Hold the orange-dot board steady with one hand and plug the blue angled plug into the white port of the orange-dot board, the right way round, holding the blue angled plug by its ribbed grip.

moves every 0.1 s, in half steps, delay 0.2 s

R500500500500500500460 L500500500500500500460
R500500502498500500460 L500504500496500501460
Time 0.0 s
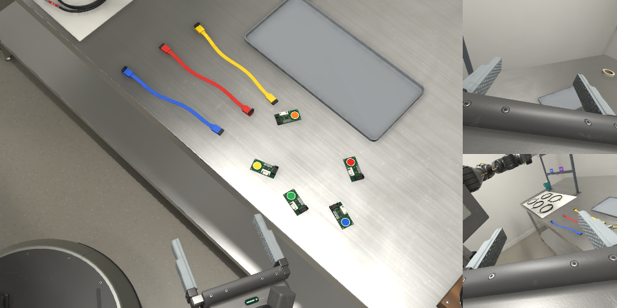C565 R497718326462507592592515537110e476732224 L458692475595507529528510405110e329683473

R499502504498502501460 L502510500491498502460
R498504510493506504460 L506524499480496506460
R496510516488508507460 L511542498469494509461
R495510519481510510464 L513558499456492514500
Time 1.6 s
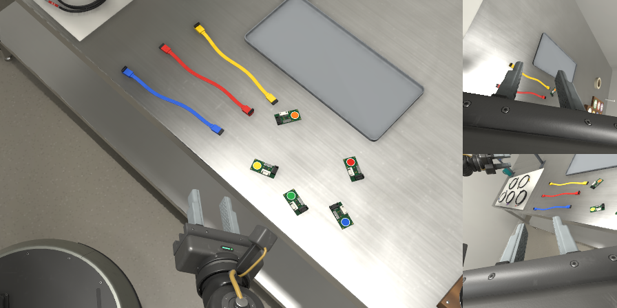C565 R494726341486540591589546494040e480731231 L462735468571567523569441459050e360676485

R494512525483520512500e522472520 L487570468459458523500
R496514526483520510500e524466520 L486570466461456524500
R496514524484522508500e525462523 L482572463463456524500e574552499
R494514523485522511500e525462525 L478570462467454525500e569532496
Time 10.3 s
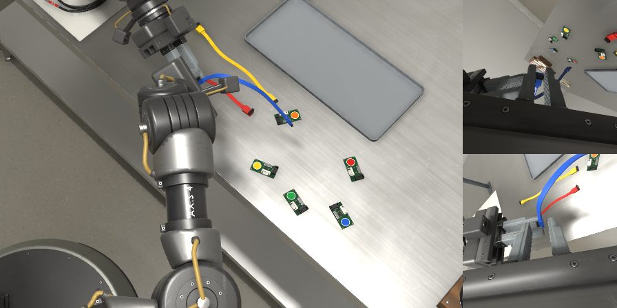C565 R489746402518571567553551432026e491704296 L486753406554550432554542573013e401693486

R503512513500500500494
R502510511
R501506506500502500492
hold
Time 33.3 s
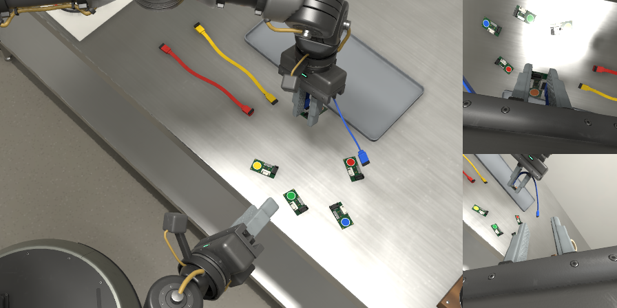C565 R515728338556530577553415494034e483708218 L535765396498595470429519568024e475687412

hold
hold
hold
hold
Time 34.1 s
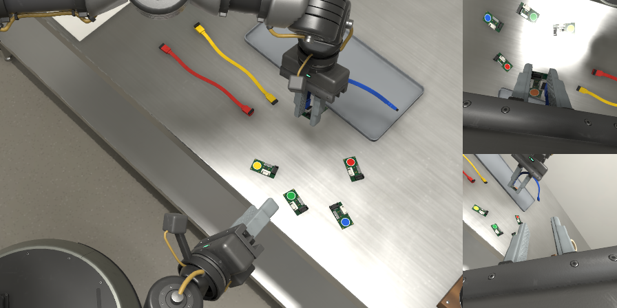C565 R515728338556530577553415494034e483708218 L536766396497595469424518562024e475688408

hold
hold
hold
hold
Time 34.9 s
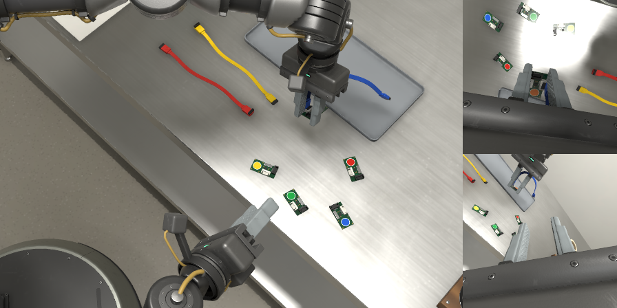C565 R515728338556530577553415494034e483708218 L536766396497595469424518562024e475688408

L482510496
L468520494500498502500
L457524492500496500500e473518605
L445530491498494500500e465526621
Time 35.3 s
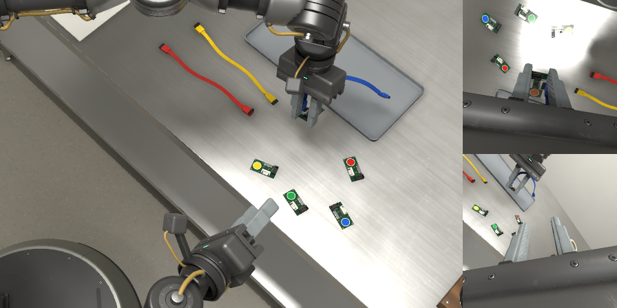C565 R515728338556530577553415494034e483708218 L534767395497595469423517561024e475689410

L437532487498494500500e458540605
L438538485498494500500e463566576
L446540485500494500500e466588547
L461540493500496502500e474580523
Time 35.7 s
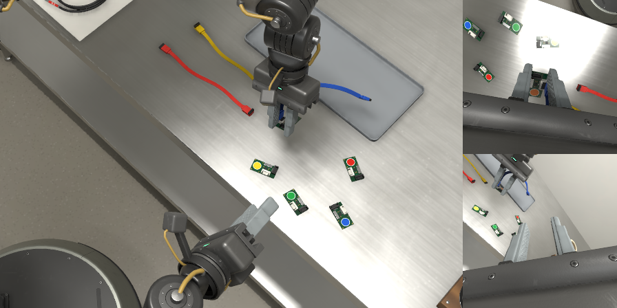C565 R515728338556530577553415494034e483708218 L525773394498595469421518559024e469694430

L474542496e482558508
L492540498e492524498
L506536499e502504490
L522526503e513488479
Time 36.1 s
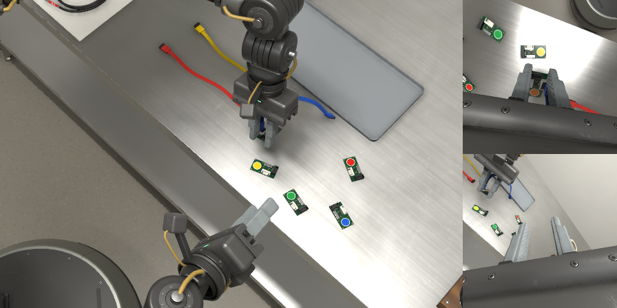C565 R515728338556530577553415494034e483708218 L516782392498595468419517556024e463709437

L532518504e518484467
L540510505502502499500e525480455
L542508506
L541504508504506499500
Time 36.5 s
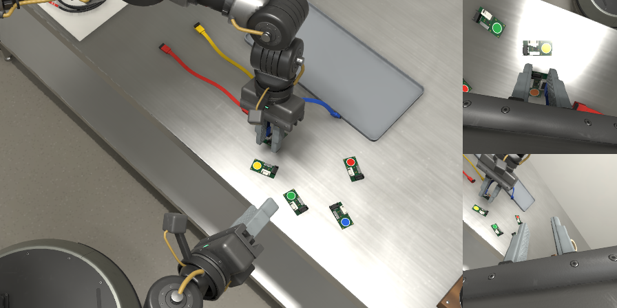C565 R515728338556530577553415494034e483708218 L520787392498595468419517556024e465708433

L535506506505510497500
L528504503505518495500
L516506500504524493500
L511504498504532491500
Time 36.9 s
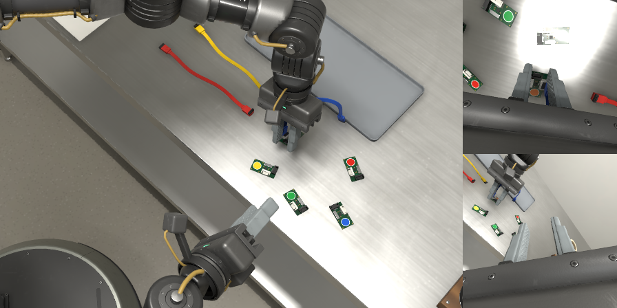C565 R515728338556530577553415494034e483708218 L527788394497595470422517560024e471705419

L504504499506536491500
L502504499506538491500
L500506498508538492500
L498506500508538494500
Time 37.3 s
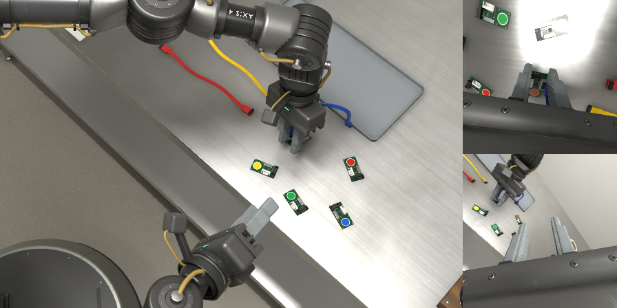C565 R515728338556530577553415494034e483708218 L530789394497597474439518577024e473704410

L498506501508538494500
L498504501508538492500
L495504503510536492500
L495504503508536492500
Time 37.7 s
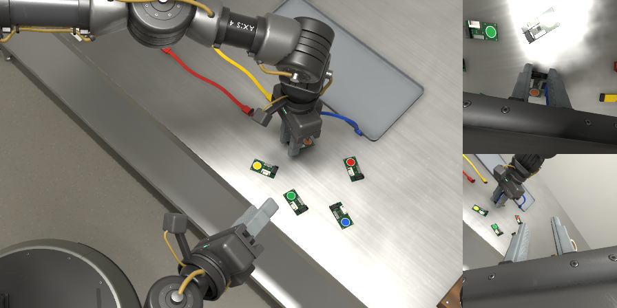C565 R515728338556530577553415494034e483708218 L530790393495598479460517590024e474703407

L495506503508538494500
L497504503508538492500
L497504503510538492500
L497504505510536492500
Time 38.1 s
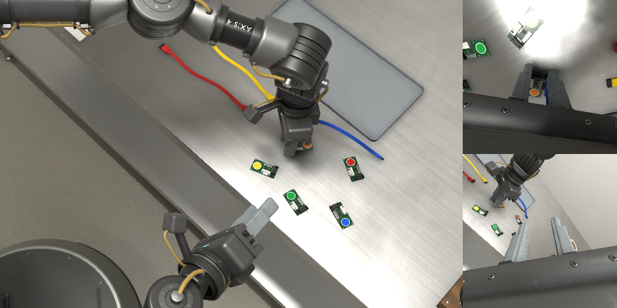C565 R515728338556530577553415494034e483708218 L529791394497599487489512599024e474701410

L497506503510538494500
L497504503508536494500
L498504501508534494500
L498504501508528494500
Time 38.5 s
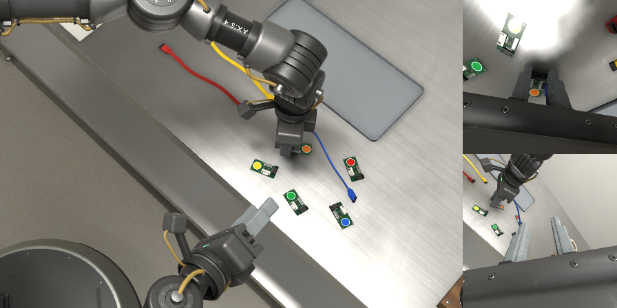C565 R515728338556530577553415494034e483708218 L528793395499600495515505599024e474700412

L498506501505522495500
L498508501503512497500
L500508502500506498500
L500506500
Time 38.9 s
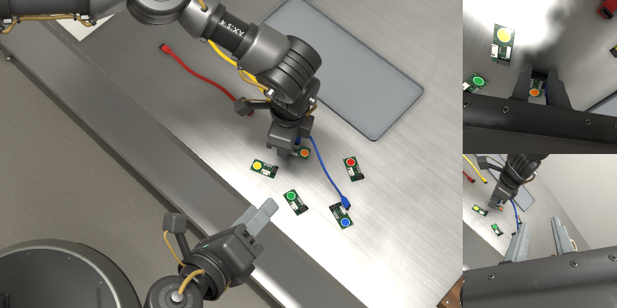C565 R515728338556530577553415494034e483708218 L528794395503600499533500594024e473699414

L500504500
hold
L500500500
hold
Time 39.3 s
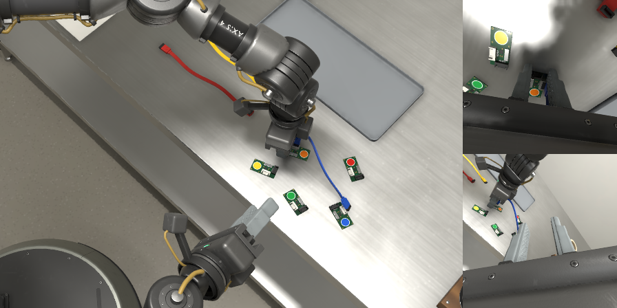C565 R515728338556530577553415494034e483708218 L528795395503600499535500594024e473699414

hold
L500498500500502500500
L498498500500504500500
L498498500500510500500
L496498499500516500500
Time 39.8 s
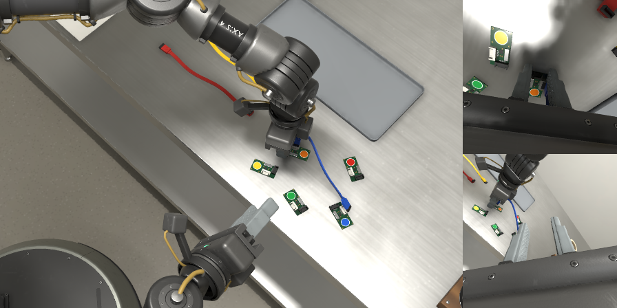C565 R515728338556530577553415494034e483708218 L528795395503600499535500594024e473699414

L497498497500522500500
L495498495500524500500
L495498495500524500500
L497500497500524500500
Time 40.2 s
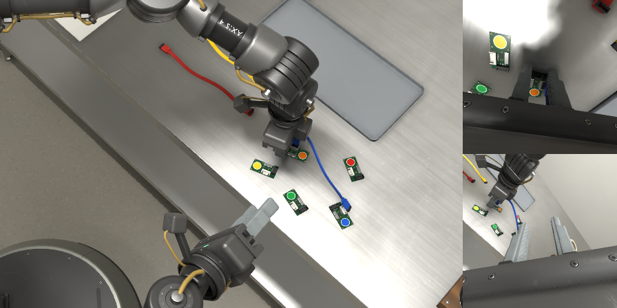C565 R515728338556530577553415494034e483708218 L527794395503600499544500590024e473699415

L496500499500522500500
L497502497500518500500e500488498
L499502498500512500500
L499502498500508500500
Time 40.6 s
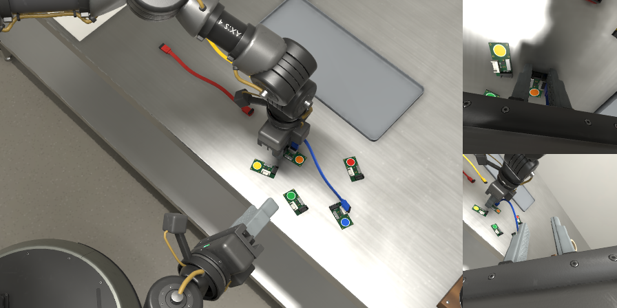C565 R515728338556530577553415494034e483708218 L527794394503600498557500582024e473698415

L498500500
hold
hold
L500500500
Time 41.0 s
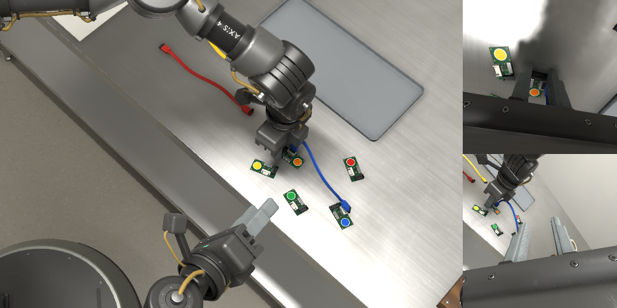C565 R515728338556530577553415494034e483708218 L526795394503600498563500577024e473696415

hold
L500500500500500500510
L500500500500500500508
hold
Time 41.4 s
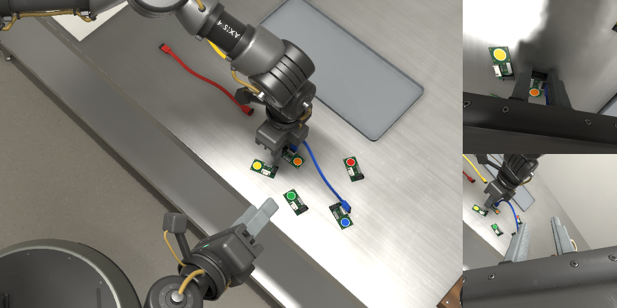C565 R515728338556530577553415494034e483708218 L526795394502600498563500577024e473696415

hold
hold
hold
L500500500500500500497
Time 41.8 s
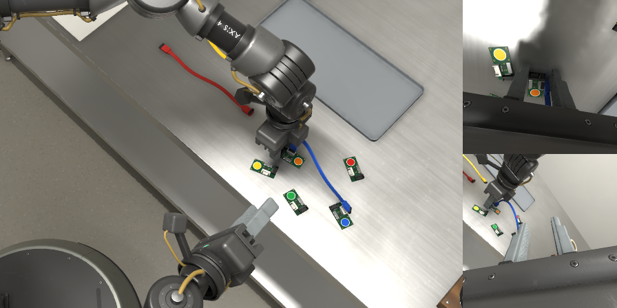C565 R515728338556530577553415494034e483708218 L526795394502600498563500577032e473696415

L500500500500500500496
hold
L500500500500500500497
hold
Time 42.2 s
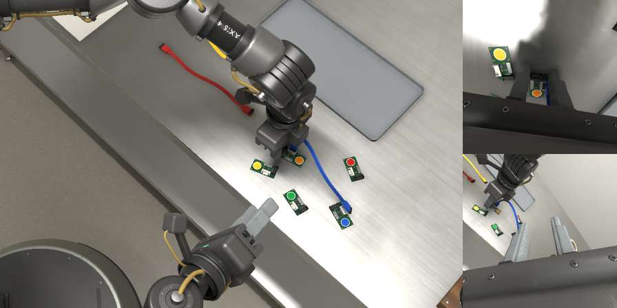C565 R515728338556530577553415494034e483708218 L526795394502600498563500577028e473696414

L500500500500500500497
hold
hold
hold
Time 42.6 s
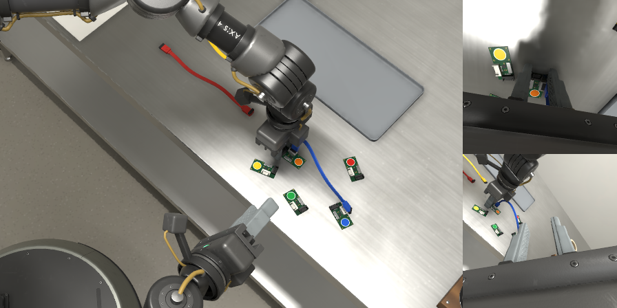C565 R515728338556530577553415494034e483708218 L527795394502600498563500577025e474696414

hold
L498496500500500500494
L498492500498500500500
L495482497494498501500
L491474494490496506500
